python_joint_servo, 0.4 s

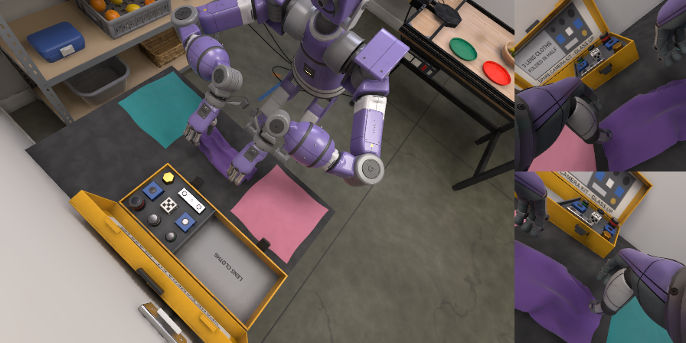R joints 95 39 -71 120 37 -90 72, 518 -84 858, 1 0 -100, 100 1 1, 42, tips 15 18 124, 21 75 125, 4 75 125, -13 76 122. L joints 99 40 -75 120 38 -88 74, 520 86 859, 1 0 -100, -100 0 -1, 43, tips 15 -18 124, 21 -76 125, 4 -75 125, -12 -76 122. Torso joints 350. Base. Camera 871 248 1663, -44 -13 -89, -65 73 21
right.servo_j([1.665, 0.686, -1.243, 2.097, 0.646, -1.571, 1.253])
right.gripper.move(0.042)
right.move_thumb(0.015, 0.018, 0.124)
right.move_index(0.021, 0.075, 0.125)
right.move_middle(0.004, 0.075, 0.125)
right.move_ring(-0.013, 0.076, 0.122)
left.servo_j([1.725, 0.705, -1.314, 2.098, 0.663, -1.539, 1.300])
left.gripper.move(0.043)
left.move_thumb(0.015, -0.018, 0.124)
left.move_index(0.021, -0.076, 0.125)
left.move_middle(0.004, -0.075, 0.125)
left.move_ring(-0.012, -0.076, 0.122)
torso.move(0.350)
base.move(0.000, 0.000, 0.000)

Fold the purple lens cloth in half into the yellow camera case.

right.servo_j([1.617, 0.697, -1.272, 2.226, 0.590, -1.664, 1.368])
right.gripper.move(0.043)
right.move_index(0.021, 0.076, 0.125)
left.servo_j([1.673, 0.749, -1.328, 2.215, 0.627, -1.556, 1.334])
